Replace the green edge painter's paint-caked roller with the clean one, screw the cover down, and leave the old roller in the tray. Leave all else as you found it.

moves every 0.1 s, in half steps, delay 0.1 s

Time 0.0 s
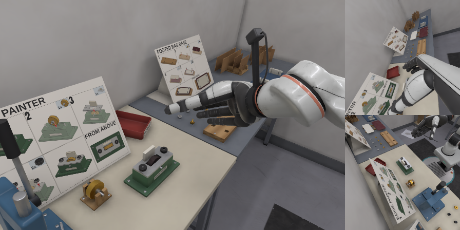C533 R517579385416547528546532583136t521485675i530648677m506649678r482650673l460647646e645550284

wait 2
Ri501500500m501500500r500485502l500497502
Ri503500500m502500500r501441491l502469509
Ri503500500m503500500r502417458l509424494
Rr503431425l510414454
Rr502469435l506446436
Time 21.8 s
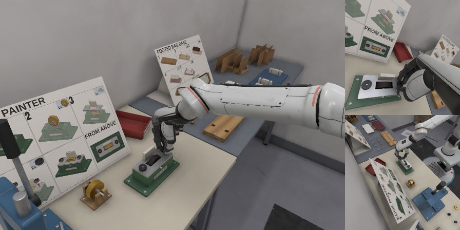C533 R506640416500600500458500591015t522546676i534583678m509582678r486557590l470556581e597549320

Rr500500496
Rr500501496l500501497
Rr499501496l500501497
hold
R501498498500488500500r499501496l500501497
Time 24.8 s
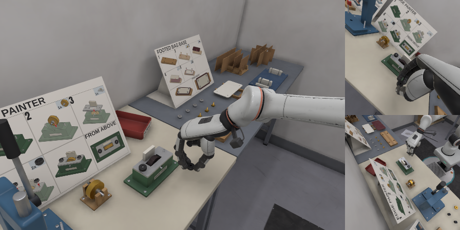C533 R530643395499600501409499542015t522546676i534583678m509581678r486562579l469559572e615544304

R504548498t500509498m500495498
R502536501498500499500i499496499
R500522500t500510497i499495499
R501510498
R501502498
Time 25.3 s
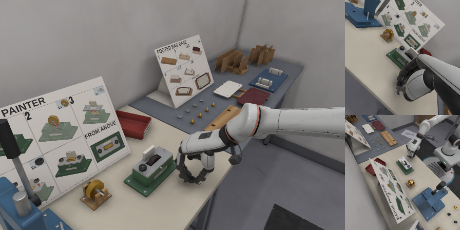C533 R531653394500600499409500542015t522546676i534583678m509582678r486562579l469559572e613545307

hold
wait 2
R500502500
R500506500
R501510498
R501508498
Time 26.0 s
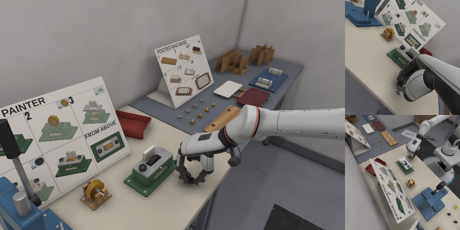C533 R531655394500600500409500542015t522546676i534583678m509582678r486562579l469559572e613545308

R500506500
R502504501
R502506501
R500506500
R501506498
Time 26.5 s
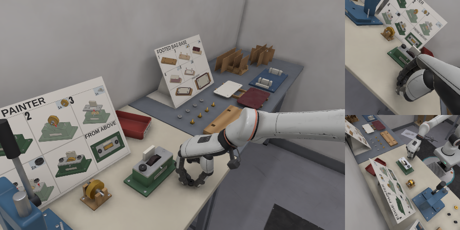C533 R531657394500600500409500542015t522546676i534583678m509582678r486562579l469559572e612545309

R501498498t501512497m500494497
Ri498494498
hold
hold
hold
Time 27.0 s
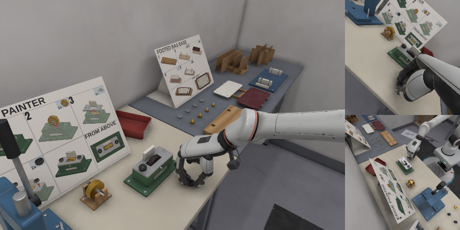C533 R531657394500600500409500542015t522546676i533583678m509581678r486562579l469559572e612545309

hold
Rt501510497i499496498m499495498
Rt500503499i500498499m500498499
Rt500499500i500501500m500501500
R501496498t500499500i500501500
Rt500498500i500502500m500502500
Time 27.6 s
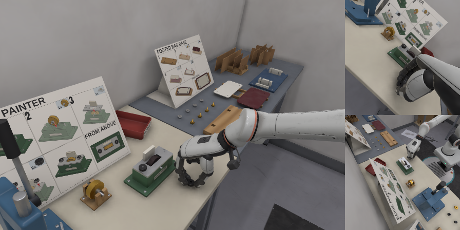C533 R531657394500600500409500542018t522544676i534584678m509583678r486562579l469559572e612545309

Rt500498500i500503500m500503500
Rt500494500i500508500m500508500r500499502l500499502
R502494501t500490500i500512500m500514500
R500482500t500493500m500511500r500497508l501497507
R498466499t500498500r500498505l501498504
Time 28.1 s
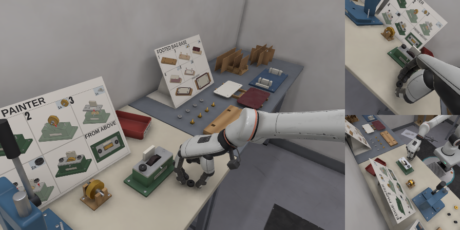C533 R531656394500600500409500542037t522536676i534594678m509594678r486560581l468558574e613545308

R489448492r500498509l501498508
R475436486500498500500r500499507
R451440476500496500500r500499506l501499505
R431452466500494500500
R418460463500494500500r500500502l501500502
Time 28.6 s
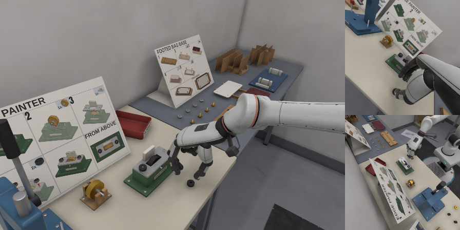C533 R522642390500600500409500541040t522536676i534597678m509597678r486557593l470555583e614544305

R416466469500494500500
R415476486500494500500
R415486506499494502500
R428496526
R443502532500496503500
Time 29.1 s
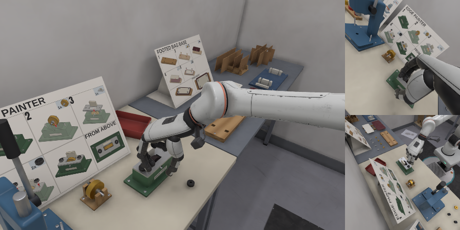C533 R499635387501600500407501536040t522536676i534597678m509597678r486557594l470555585e603547314

R458502529
R473500522
R488500513
R495500506
hold
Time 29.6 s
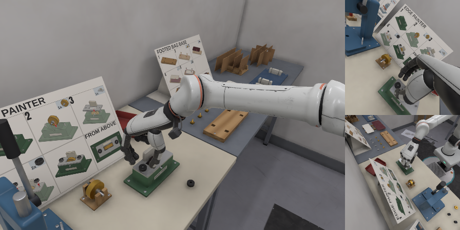C533 R490636393501600500406501534040t522536676i534597678m509597678r486557594l470555585e597549319

hold
hold
R504500501
R503504502
R502508501
R502510501
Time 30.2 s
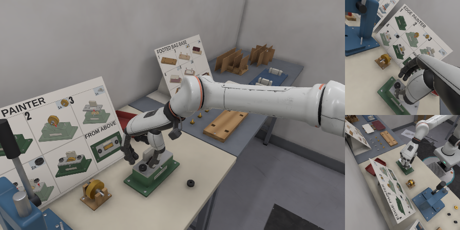C533 R490637394500600500406500534040t522536676i534597678m509597678r486557594l470555585e597549319

R503510500
R503510500
R501510498
R501508498
R501506498
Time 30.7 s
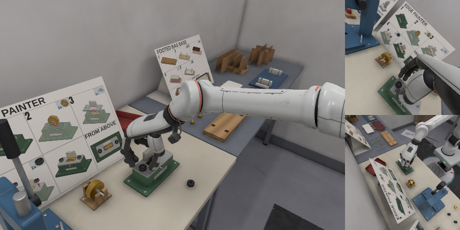C533 R490640394500600500406500534040t522536676i534597678m509597678r486557594l470555585e596549320

R503504500
R503504500
R503504500
R501506498
R501506498
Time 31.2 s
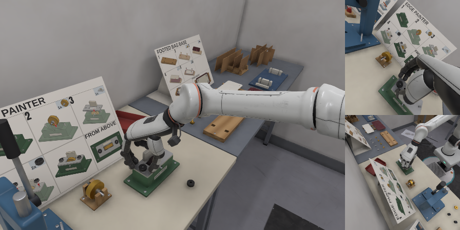C533 R490641394500600500406500534040t522536676i534597678m509597678r486557594l470555585e596549320

R503498500
hold
hold
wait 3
R488496503
R476496509
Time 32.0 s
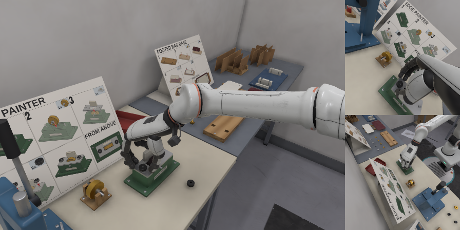C533 R489641394500600500406500534040t522536676i534597678m509597678r486557594l470555585e595550321

R482496517
R493496522
R492498527t498506499
R485498524t498509499
R475498516t499511499
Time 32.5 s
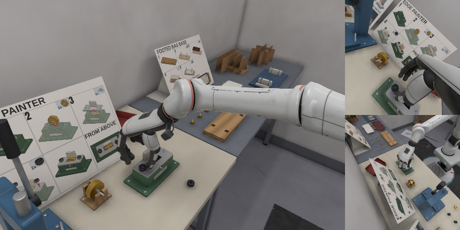C533 R485641400501600500406501534047t520529677i534597678m509597678r486557594l470555585e591552325

R470496507t501511499
R472498491t503509499
R478498476t504506499
R492498467
R504496465t506499500
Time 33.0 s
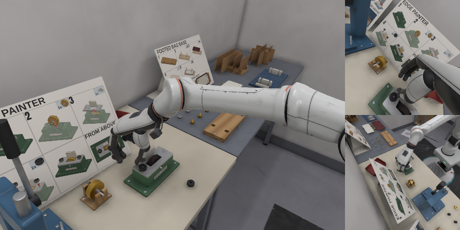C533 R479641397500600500406500534033t520544675i534597678m509597678r486557594l470555585e588553325

R516496472t504496501
R523500480t502493502
R527502490t501489502
R530502500t499485503
R527504510t496483503
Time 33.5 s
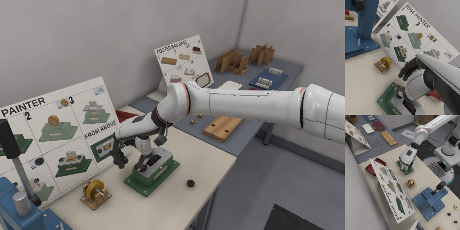C533 R483640392500600500406500534031t529545675i534597678m509597678r486557594l470555585e593551321

R526502519t492483503
R518504526t489486502
R510504530t487491501
R497500528t491500499
R488498523t495503499
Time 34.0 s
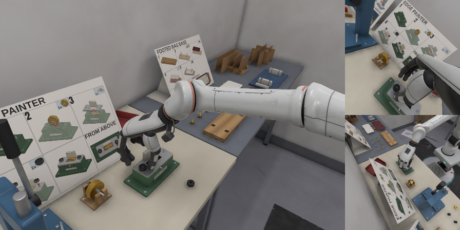C533 R486641399500600500406500535050t518527678i534597678m509597678r486557594l470555585e592552324

R476500515t502507499
R472498507t504507500
R474496491t505507500
R480496477t506507500
R490498467t507506499
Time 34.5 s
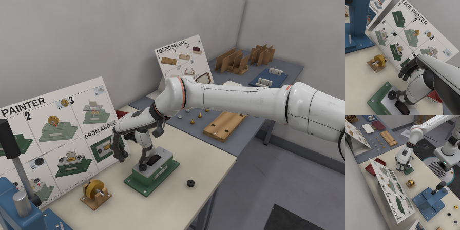C533 R480641400501600501406500534041t515535676i534597678m509597678r486557594l470555585e588554326

R503500462t510503500
R515500464t511497501
R525498476t507492502
R530500490t503489502
R530500500t499487502
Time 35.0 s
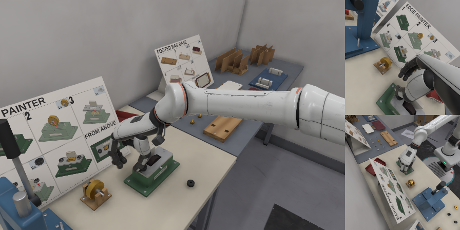C533 R482641393500600501406500534034t529543676i534597678m509597678r486557594l470555585e592551322

R527500510t495488502
R523500520t493490501
R516500525t490493501
R508498526t490499500
R496498525t492503500
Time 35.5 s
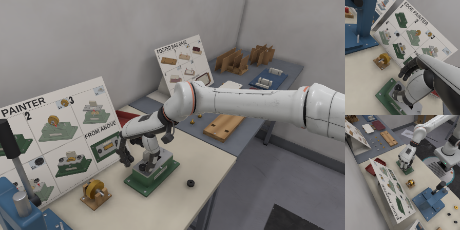C533 R487641397500600500406500534050t523527678i534597678m509597678r486557594l470555585e593551323

R486498525t494506499
R478498516t498507499
R472498507t500508499
R474498491t502507499
R480498477t504506499
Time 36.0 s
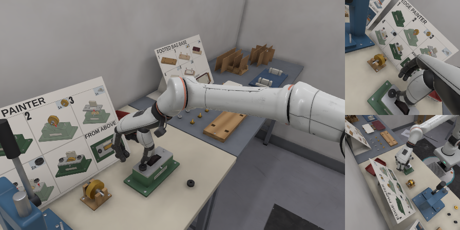C533 R481641400501600500406501534042t515534676i534597678m509597678r486557594l470555585e588554327

R491498468t506505500
R505498464t507501500
R517498468t508496501
R524500478t506492502
R530502490t504488503
